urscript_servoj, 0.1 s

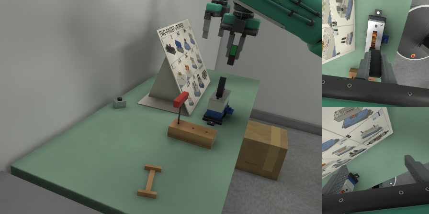R joints 95 27 -83 83 -86 100 -124, 658 -127 1029, 0 0 -100, 0 -100 0, 110. L joints 113 30 -101 119 106 -82 15, 455 69 1017, 3 2 -100, -95 -32 -4, 19. Torso joints 579. Camera 27 927 1217, 58 -71 -41, -74 -67 12
servoj([1.6656, 0.4774, -1.4530, 1.4401, -1.5065, 1.7413, -2.1690]) # right
rq_move(0) # right
servoj([1.9780, 0.5160, -1.7623, 2.0787, 1.8521, -1.4355, 0.2619]) # left
rq_move(211) # left
set_torso([0.579])

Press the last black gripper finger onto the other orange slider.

servoj([1.6644, 0.4778, -1.4534, 1.4416, -1.5072, 1.7399, -2.1681]) # right
servoj([1.9024, 0.4792, -1.8155, 2.0805, 1.7718, -1.3586, 0.3120]) # left
rq_move(255) # left
set_torso([0.580])
